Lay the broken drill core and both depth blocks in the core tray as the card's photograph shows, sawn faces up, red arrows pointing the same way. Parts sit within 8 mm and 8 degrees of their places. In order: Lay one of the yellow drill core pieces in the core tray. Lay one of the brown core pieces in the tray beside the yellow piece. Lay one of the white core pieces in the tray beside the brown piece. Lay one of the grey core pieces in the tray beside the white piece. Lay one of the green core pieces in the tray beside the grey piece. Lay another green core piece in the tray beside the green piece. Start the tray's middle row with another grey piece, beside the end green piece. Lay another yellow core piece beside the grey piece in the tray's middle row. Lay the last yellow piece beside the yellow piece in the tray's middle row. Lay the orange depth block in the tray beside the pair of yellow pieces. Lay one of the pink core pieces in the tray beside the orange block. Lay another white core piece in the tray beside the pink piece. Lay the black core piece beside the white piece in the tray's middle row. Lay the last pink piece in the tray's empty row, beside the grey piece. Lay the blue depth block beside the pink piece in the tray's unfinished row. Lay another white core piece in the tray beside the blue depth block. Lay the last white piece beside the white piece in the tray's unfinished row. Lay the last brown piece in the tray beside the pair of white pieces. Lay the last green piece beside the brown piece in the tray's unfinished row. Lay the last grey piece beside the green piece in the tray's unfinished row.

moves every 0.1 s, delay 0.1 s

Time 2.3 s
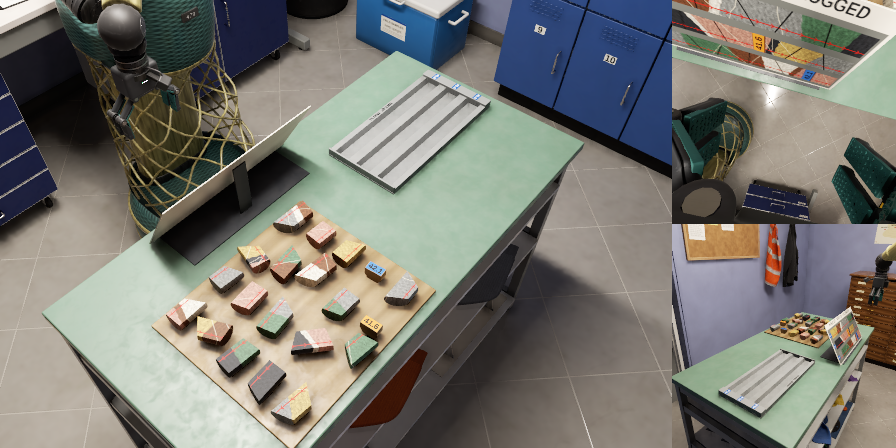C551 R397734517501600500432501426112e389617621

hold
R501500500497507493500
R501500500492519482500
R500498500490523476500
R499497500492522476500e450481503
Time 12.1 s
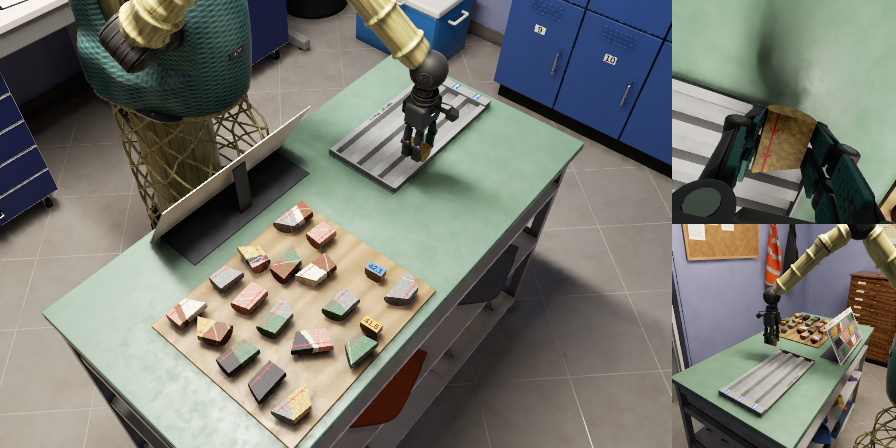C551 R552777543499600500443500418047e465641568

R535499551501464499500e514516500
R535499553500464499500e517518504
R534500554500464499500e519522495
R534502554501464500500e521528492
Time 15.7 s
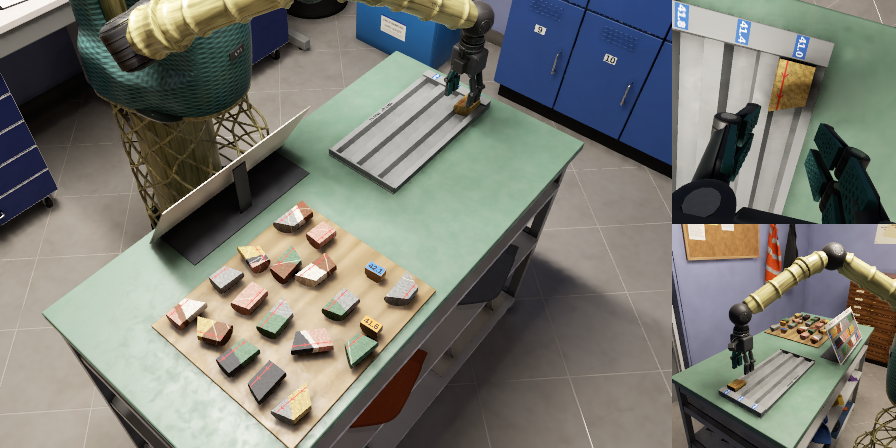C551 R582779592500600500569500427059e481666551

R456499450500508501500e467474463
R456500448500509501500e467477464
R455500447500509501500e465478466
R456500448500508501500e465481468
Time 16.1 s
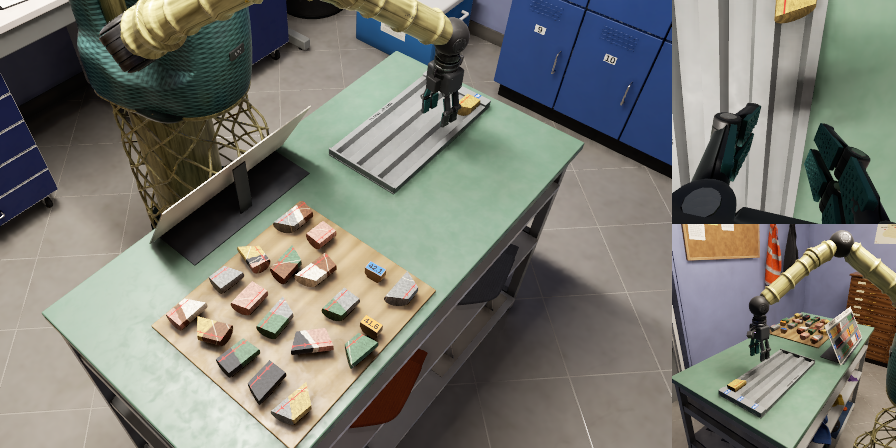C551 R563779569500600501559500419059e466655536

R456500448500509501500e464482470
R456500449499509501500e464484471
R456499449499508501500
R456499449500509501500
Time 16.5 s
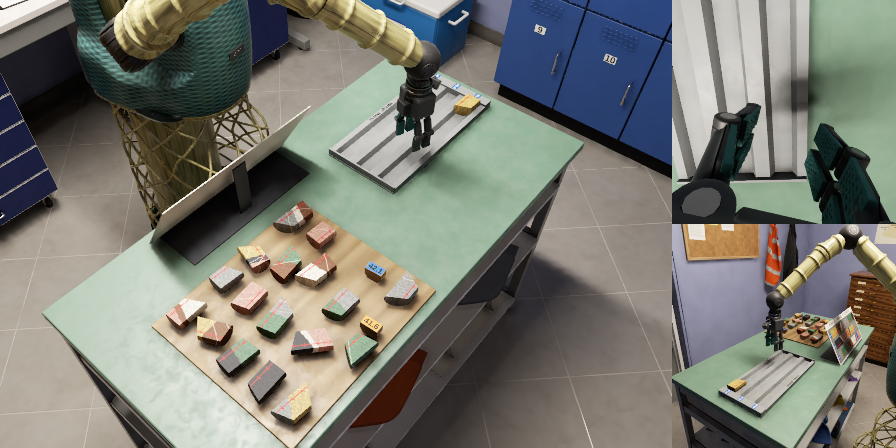C551 R544779547500600500548500412059e449648522

R456500449500509501500
R456500449500508501500e461491475
R457500449499508501500e459494475
R457500449499509501500
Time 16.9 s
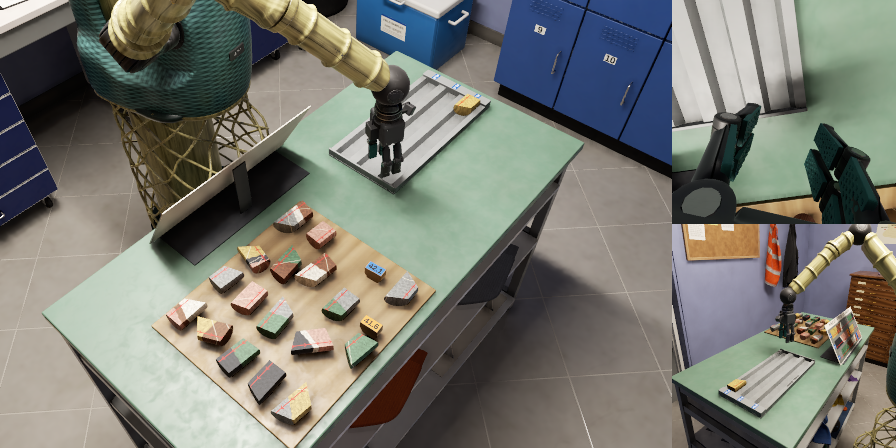C551 R524779525500600501536501407059e431644511

R456499449499509501500
R456499450500508501500
R457499449500508501500e458499479
R457500448499509500500e458500481
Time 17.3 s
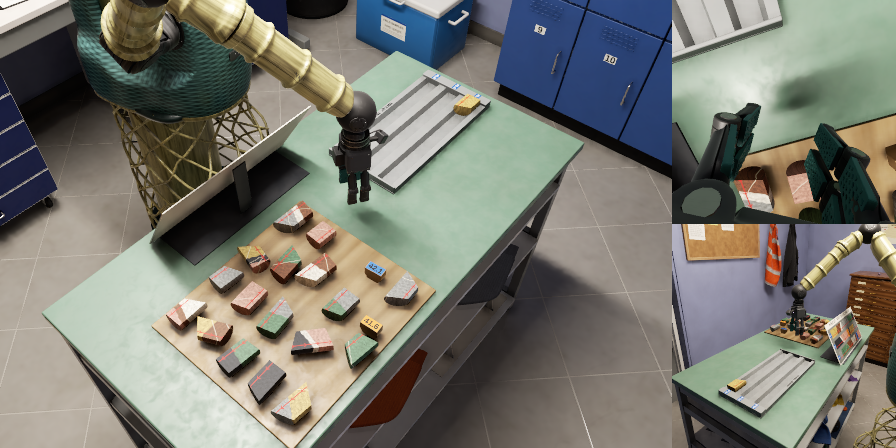C551 R505779502500600501524501403059e412642501

R457500449499509500500e459501484
R456499449499509501500e459503485
R456499449499509501500
R456500448499509501500
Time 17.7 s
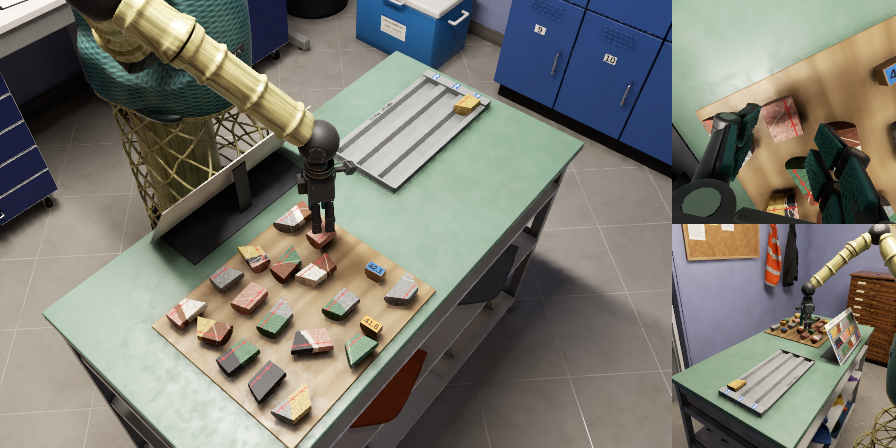C551 R486779480501600501510501401059e393644494

R456500448499508501500e462507488
R457499449499508501500e462509488
R456499448499509501500
R456499448499509501500
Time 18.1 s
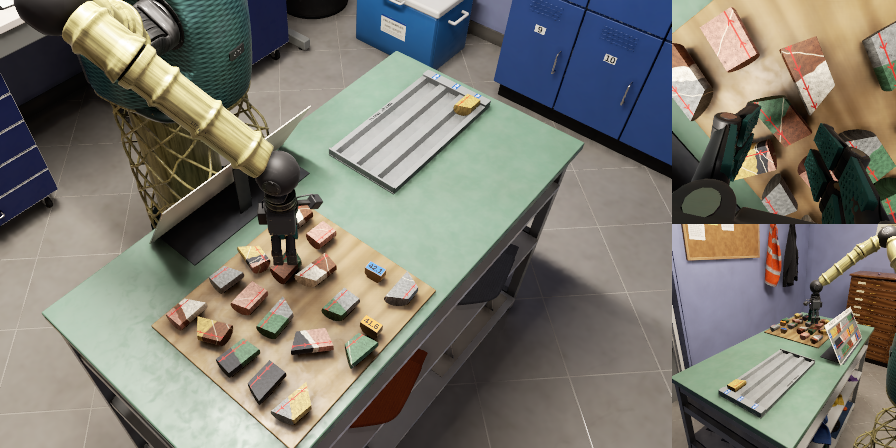C551 R466779458501600501497501400059e375648489

R457499449499509501500e468511492
R457500450499508501500
R460502454499507501500
R465504459499507501500
